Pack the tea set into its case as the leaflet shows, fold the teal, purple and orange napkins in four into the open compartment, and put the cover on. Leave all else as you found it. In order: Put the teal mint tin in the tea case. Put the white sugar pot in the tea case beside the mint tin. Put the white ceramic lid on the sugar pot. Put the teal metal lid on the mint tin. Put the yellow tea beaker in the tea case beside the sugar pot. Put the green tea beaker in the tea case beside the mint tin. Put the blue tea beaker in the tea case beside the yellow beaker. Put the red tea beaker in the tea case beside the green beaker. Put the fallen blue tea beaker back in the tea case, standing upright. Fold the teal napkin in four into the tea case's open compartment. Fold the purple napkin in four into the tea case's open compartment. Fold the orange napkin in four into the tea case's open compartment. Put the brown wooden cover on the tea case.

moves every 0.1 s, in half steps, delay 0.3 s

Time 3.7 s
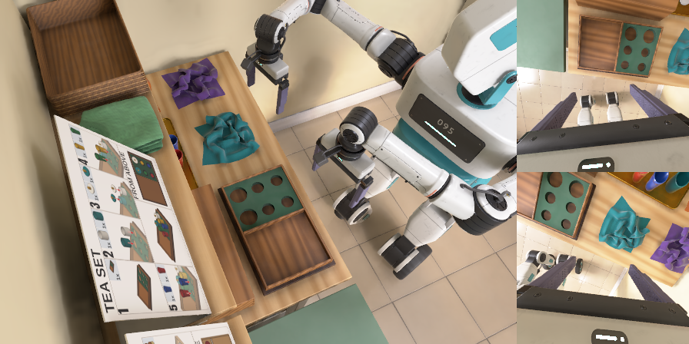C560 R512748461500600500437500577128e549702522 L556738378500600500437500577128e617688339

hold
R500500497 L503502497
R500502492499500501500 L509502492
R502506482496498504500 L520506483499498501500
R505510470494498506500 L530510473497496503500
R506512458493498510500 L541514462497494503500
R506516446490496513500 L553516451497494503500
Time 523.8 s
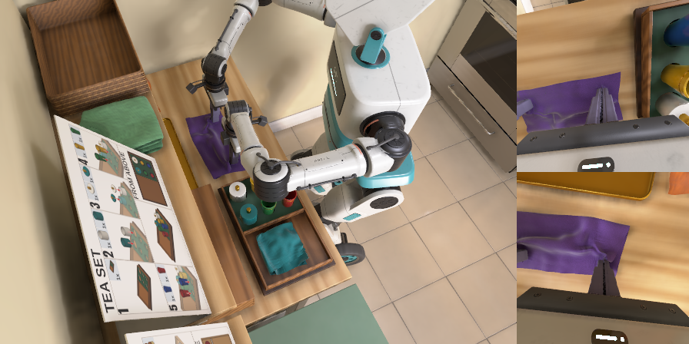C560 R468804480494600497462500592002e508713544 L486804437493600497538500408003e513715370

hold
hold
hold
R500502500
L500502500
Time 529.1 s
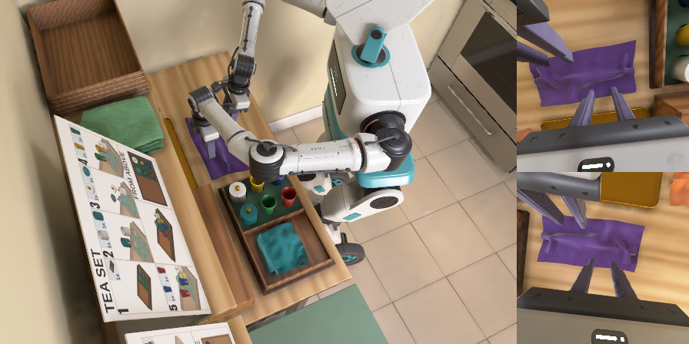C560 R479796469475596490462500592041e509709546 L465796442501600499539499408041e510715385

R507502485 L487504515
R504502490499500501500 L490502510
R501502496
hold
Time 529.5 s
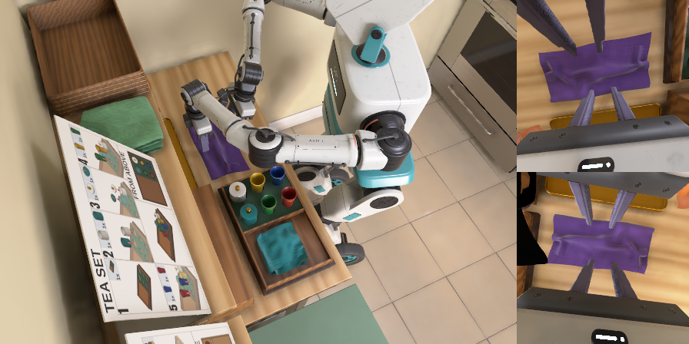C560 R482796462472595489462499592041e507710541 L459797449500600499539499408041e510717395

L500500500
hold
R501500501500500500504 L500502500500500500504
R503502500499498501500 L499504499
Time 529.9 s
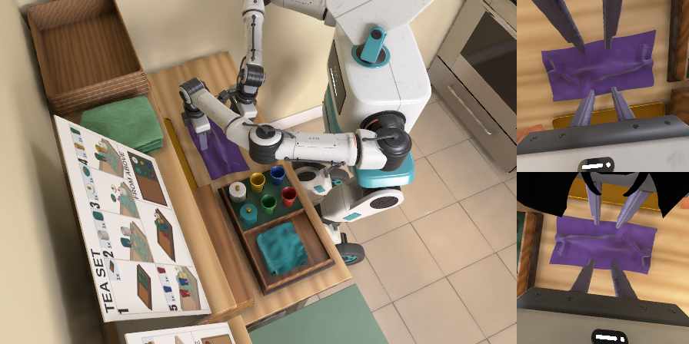C560 R482797461471595488462500592041e507711540 L458797450500600499539499408041e510718398

R501508499499498504507 L497508500500500500507
R501514499497500506500 L496514501
R506518497497500506500e500506503 L494520500
R506518497497500506500e499506496 L493522499503500500500
R503518497497500506500 L494522500
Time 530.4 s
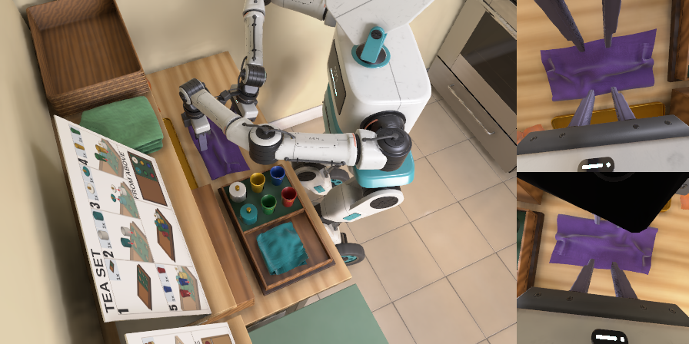C560 R483798461470595488461500592044e507711541 L458798450500600499539499408041e510718398

R501518499 L497518500
R501516501 L500516500
R500510500 L500512500
R500508500 L500508500
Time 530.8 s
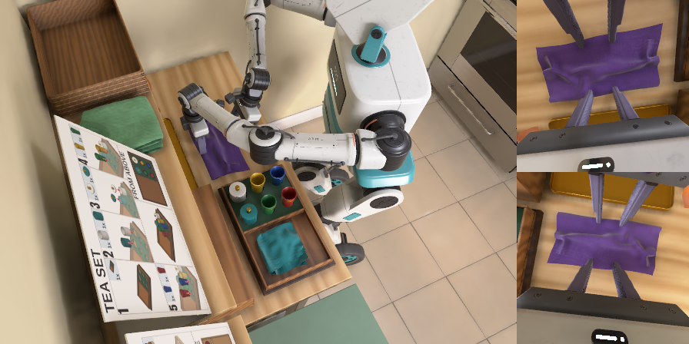C560 R484801460466593486461500592048e507713541 L457802450500600500539500408048e510721399

hold
R500502500
L500500500
hold
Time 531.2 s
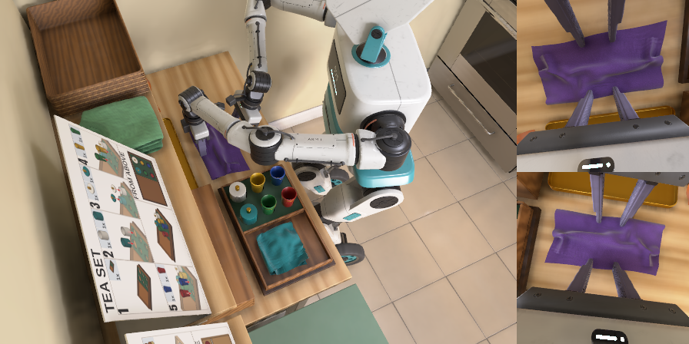C560 R484804460466593485461500592048e507715541 L457805450500600500539500408048e510722400

hold
R500502500 L500502500
R500504500 L500504500
R500504500 L500504500
hold
R500504500 L500504500
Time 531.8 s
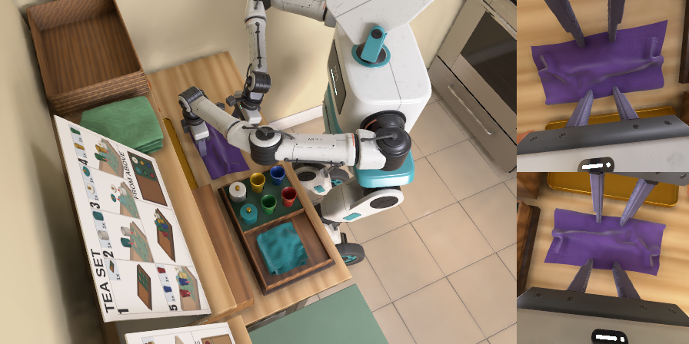C560 R484805460466593485461500592048e507715541 L457806450500600500539500408048e510722400

R500506500 L500506500
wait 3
R500506500501500501494 L500506500500500500494
hold
hold
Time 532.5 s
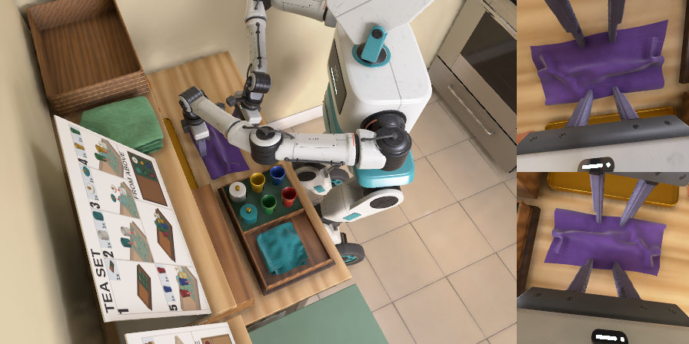C560 R484805460466593485461501592048e507716541 L457806450500600500539500408048e511723400

hold
R500504503501500499500
hold
R499506501501500499494 L500506500500500500494
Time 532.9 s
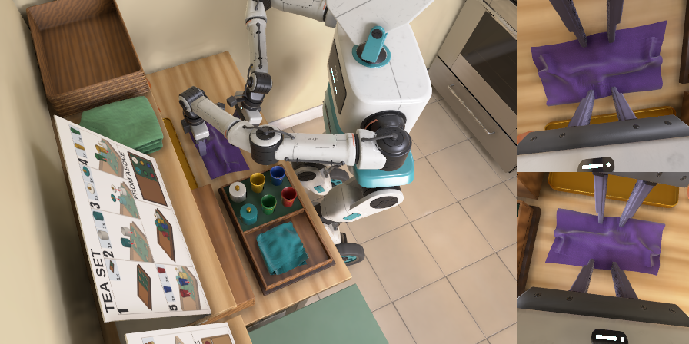C560 R484805460465592485461500592042e507716541 L457806450500600500539500408042e511723400

hold
hold
hold
R500506503501500501494 L500506500500500500493
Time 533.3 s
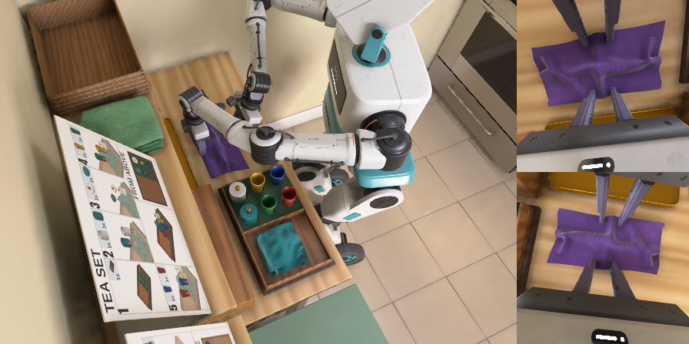C560 R484805460466593485461501592036e507716541 L457806450500600500539500408037e511723400

hold
hold
hold
R500506503501500499494 L500506500501500499494
hold
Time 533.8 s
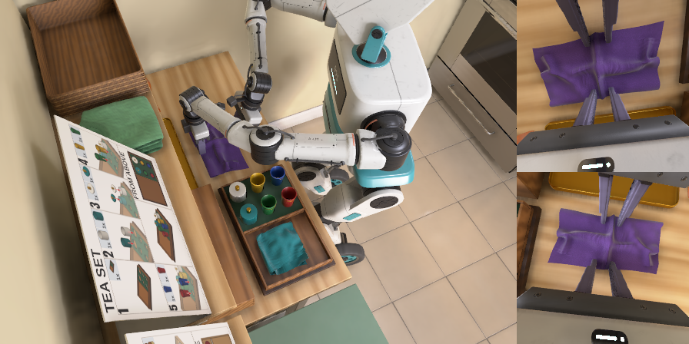C560 R484805460465592485461500592030e507716541 L457806450500600500539500408030e511723400

hold
hold
hold
hold
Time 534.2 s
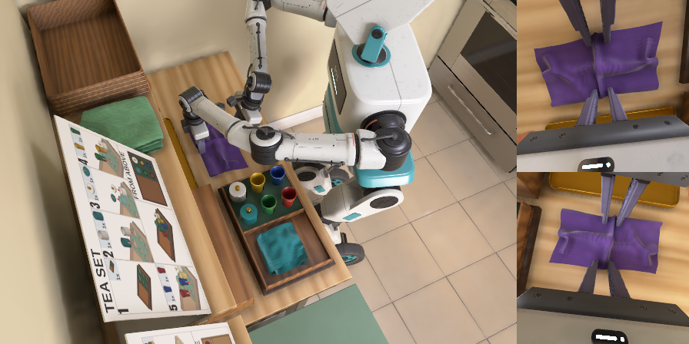C560 R484805460466593485460501592024e507716541 L457806450500600500539500408024e511723400

R499506504501500499490 L500508500500500500492
R499506504501500499490
R500506503503502500490 L500506500500500500491
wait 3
R499506501500500500495 L499506499500500500493
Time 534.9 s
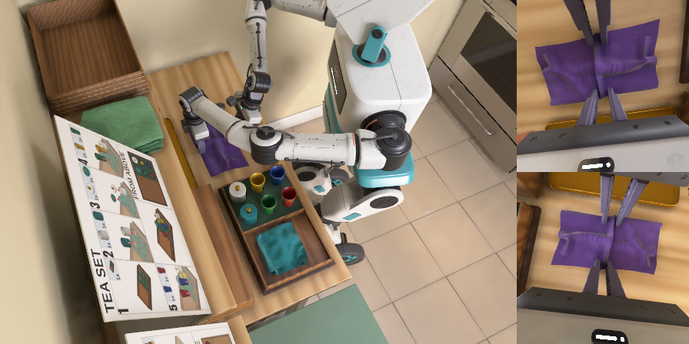C560 R484805460466593485461500592014e507716541 L457806450500600500539500408023e511723400

hold
R500506503500500500495
R500508503501500499497 L500508500
hold
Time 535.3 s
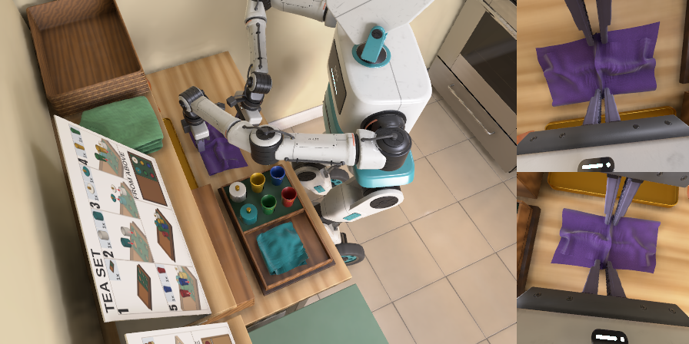C560 R484805460465593485461500592014e507716541 L457806450500600500539500408008e511723400

R499506501501500499504 L499506499
R499506501501500499495 L499506499500500500495
hold
R500506500500500500500
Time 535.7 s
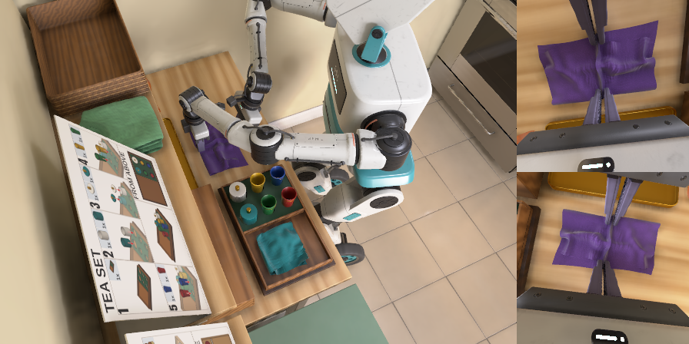C560 R484805460465593485461500592005e507716541 L457806450500600500539500408008e511723400

hold
hold
hold
hold
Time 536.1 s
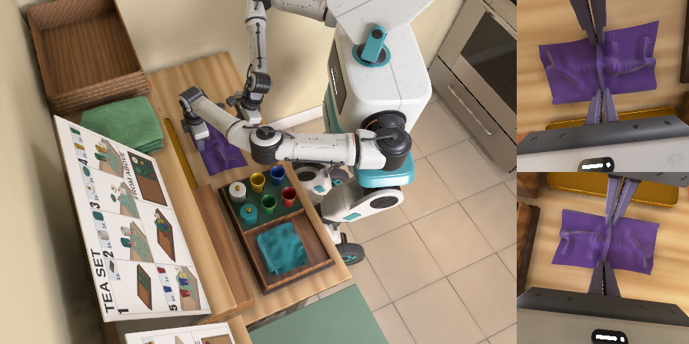C560 R484805460465593485461500592003e507716541 L457806450500600500539500408004e511723400

R500508500 L501508499
hold
hold
R501506501
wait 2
L501504499
R503502500 L501502499
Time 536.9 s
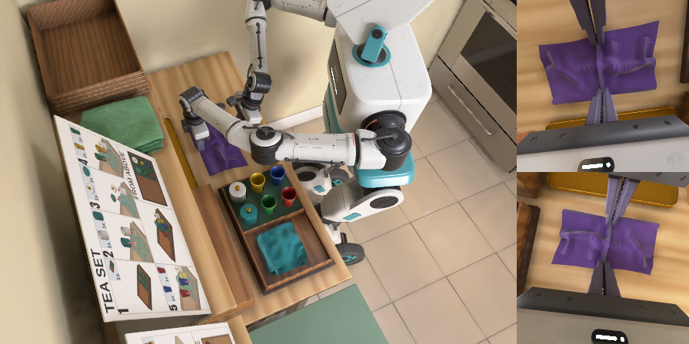C560 R484805460465593485461500592003e507716541 L457806450500600500539500408003e511723400

R504496501 L503496500
R506490503 L507490501
R506482503 L508482503
R508478503 L510478504
R510476504 L510476504
R511476506 L511476506
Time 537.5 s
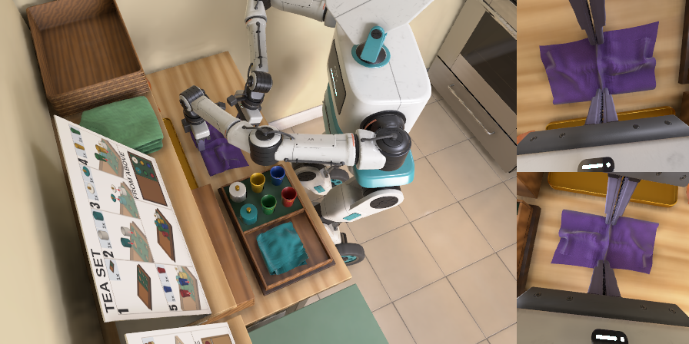C560 R484804461466593485461500592003e507715541 L457805450500600500539500408003e510722399

R511476506 L514476506
R513476504 L514476506
R513478504 L513476504
R513478504 L513478504
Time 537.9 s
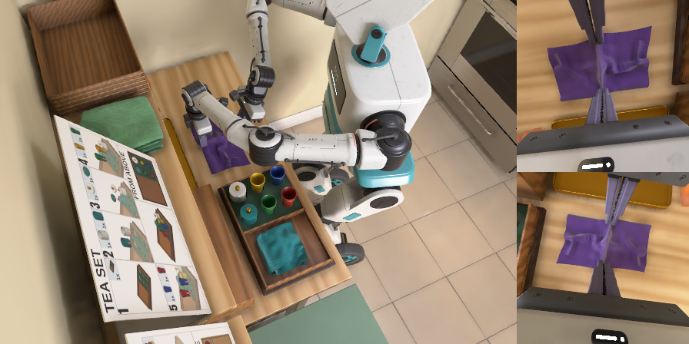C560 R487799462465593485461500592003e508713543 L459800451500600500539500408003e510719397

R510482504 L511482506
R507486504 L508486506
R504490504 L506490503
R503494503 L504494501
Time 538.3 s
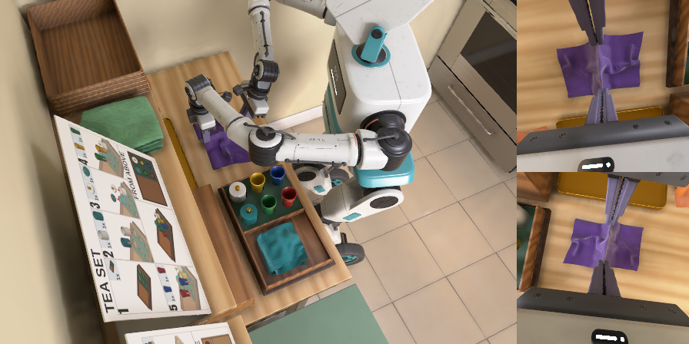C560 R489794463465593485461500592003e509710545 L462795453500600500539500408003e510715395

R503498500
hold
hold
hold
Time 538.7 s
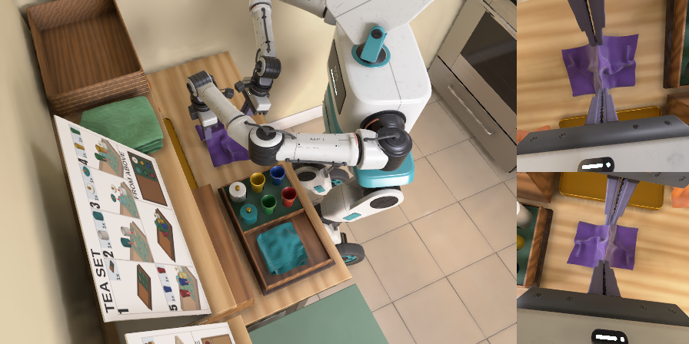C560 R491791464466593485461500592003e509709546 L464792453500600500539500408003e510714395

R500496500 L501498501
R501492501 L503492500
R504484501 L504484501
R507476504 L507476501500498500500
R508468506500498500500e507476504 L510468502
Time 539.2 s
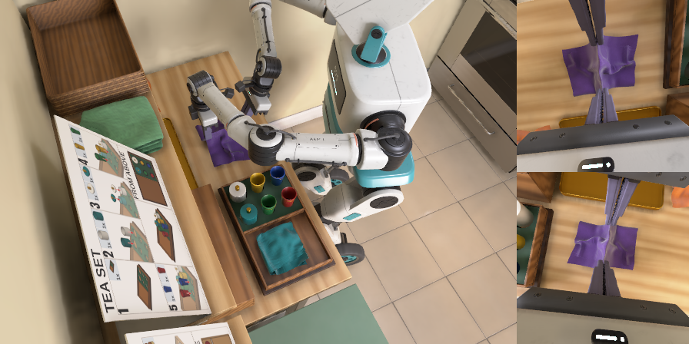C560 R491791463466593485461500592003e509709546 L464792453500600500539500408003e510714395

R508462506 L510462502
R508458506 L511458500499498499500
R508456506500498500500 L513454499500496500500
R510454504500494500500 L514454497500494500500
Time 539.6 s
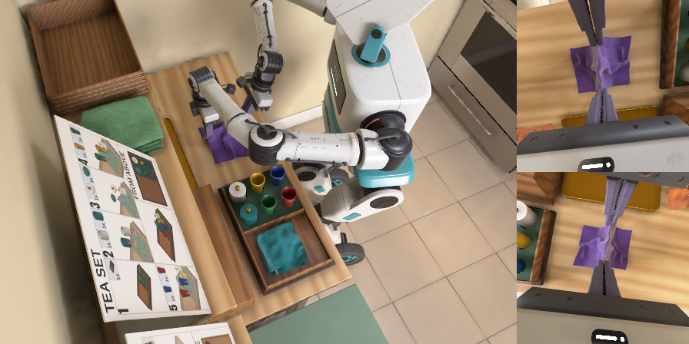C560 R492786464466593485460500592003e510705547 L465787454500600500539500408003e510711393

R507452501501490499500 L513452493501490499500
R506450500501486499500 L513450487500486497500
R503448497500484500500 L513448482499484499500
R503450494500480500500e515476513 L513448479500480500500
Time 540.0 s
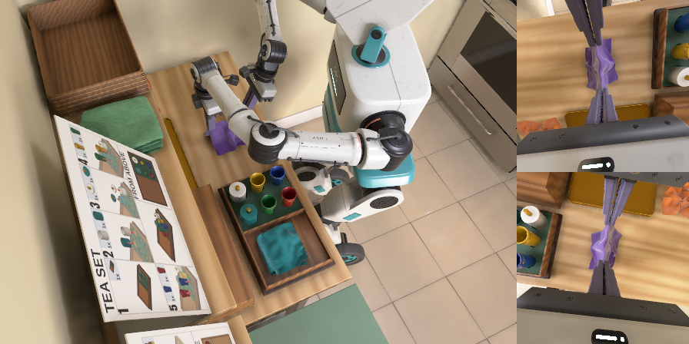C560 R494778465466593484459500591003e512700550 L468778454499600500541500409003e510706391

R501452493500478500500e515476513 L513452476500478500500
R502454490500476500500 L516456470499476499500
R500458489500474500500 L520458469499474499500
R499464484500470500500 L522462465500470500500
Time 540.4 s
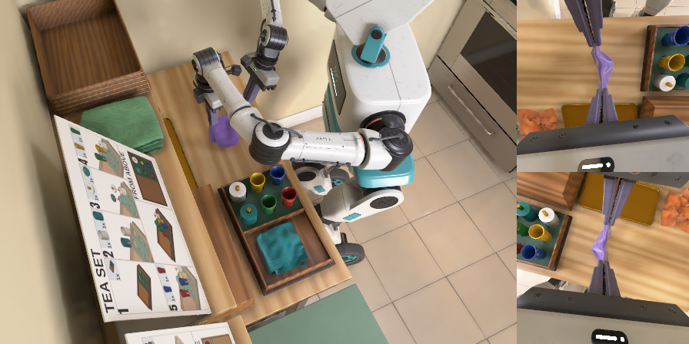C560 R495765465468593480447500585003e516695553 L471766450500600500553500415003e511700386

R499466482500468500500 L523466461500468500500
R500468480500468500500 L524470459500468497500
R500470480500468500500 L524470459500468497500
R500474477500468500500 L524474459500468500500
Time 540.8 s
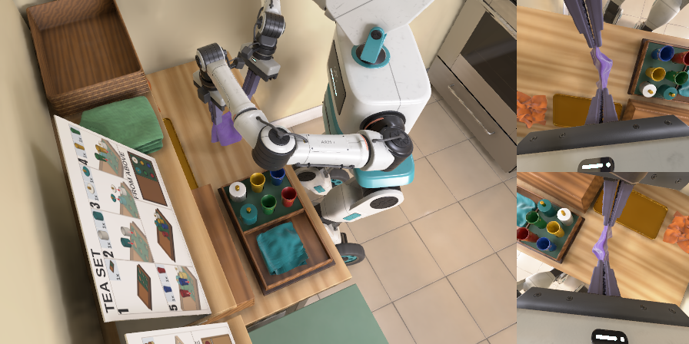C560 R495756462473593474431500573003e518693555 L475757443499600500569500428003e514694379

R500478475499468501500 L526478458500468500500
R502482473499468501500 L529482458499468499500
R500486472500468500500e489498480 L530484459499468499500
R502490470500468500500 L530488459499468499500
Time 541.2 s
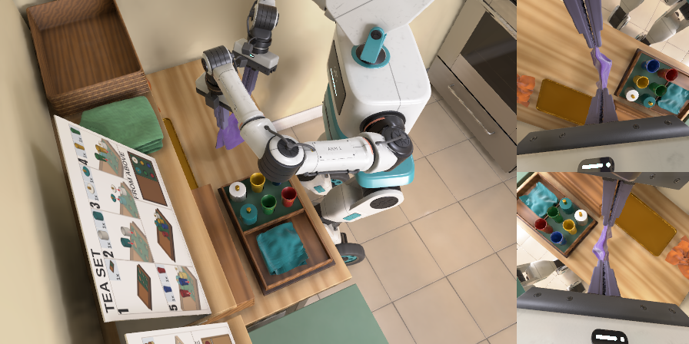C560 R495749458480593469416500554003e517692553 L480750434500600500584501446003e518690369

R502492470500470500500 L530490459501470499500
R500492475500474500500 L526494466501474499500
R500494480500478500500 L520494472499480499500
R500496486499486501500 L513496482499486499500
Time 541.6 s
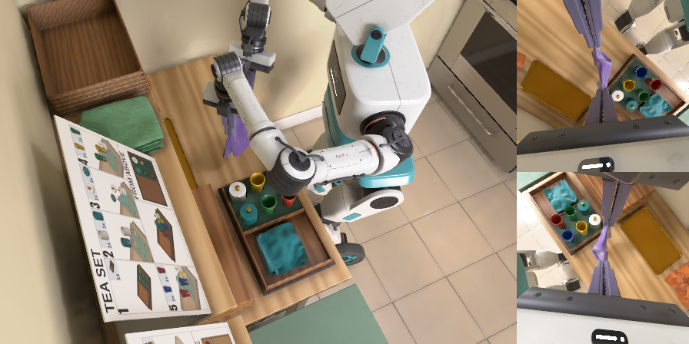C560 R495746452488593464405500532003e514693549 L486747425500600500595500469003e522688360

R500498492499492501500 L509498489500492500500
L504500496500496500500
R500500500500498500500
L500500500
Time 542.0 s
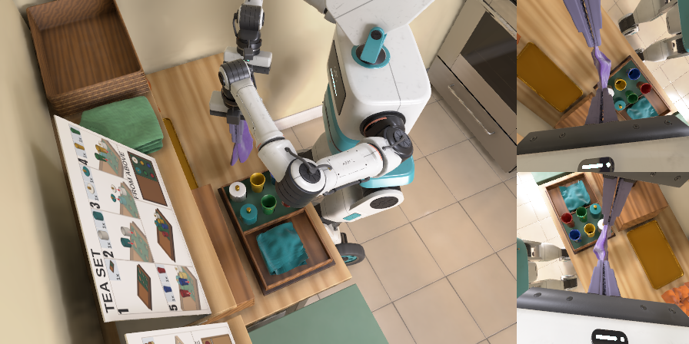C560 R496744447494593463401500516003e512694545 L491745419500600500599500484003e526687353

hold
hold
hold
hold
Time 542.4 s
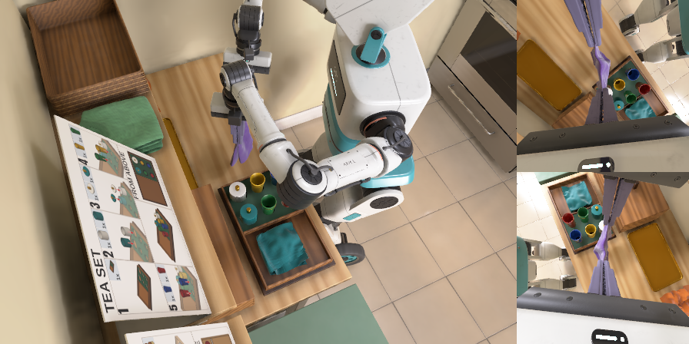C560 R496744447495593463401500514003e512694545 L491745419500600500599500486003e527687353

B500500501
B500500508
B500500520
R500500497 B500500535
L500500497 B500500548
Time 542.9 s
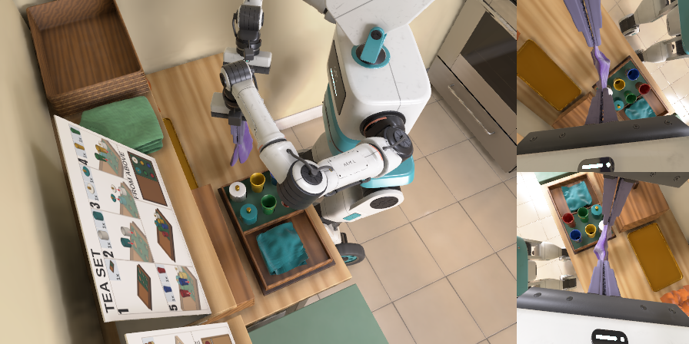C560 R496744447495593463401500514003e512694545 L492745418500600500599500486003e527687352

B500500558
R501500499 B500500566
L501500499 B500500571
B500500573
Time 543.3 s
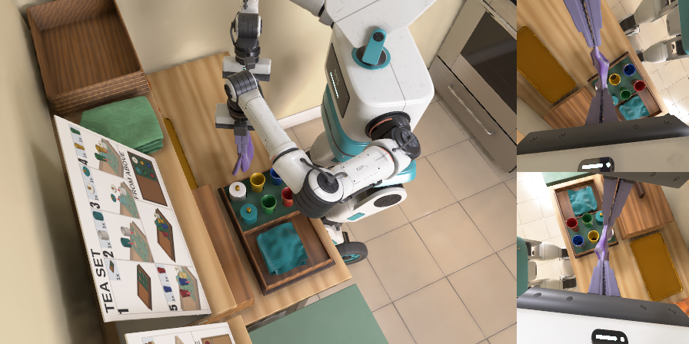C560 R497744437498593462400500504003e503694536 L495745408500600500600500495003e537687346

B500500571
B500500566
B500500558
B500500547
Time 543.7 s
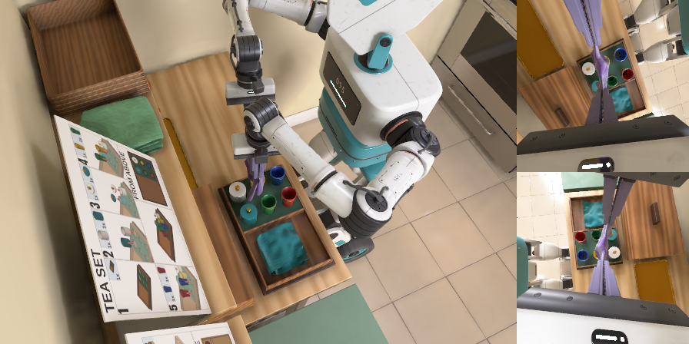C560 R503744416506593463401500483003e488694515 L507746388500600500599500516003e561687336

L499500501 B500500535
B500500521
R499500501 L499500501
R497500503 L499500501
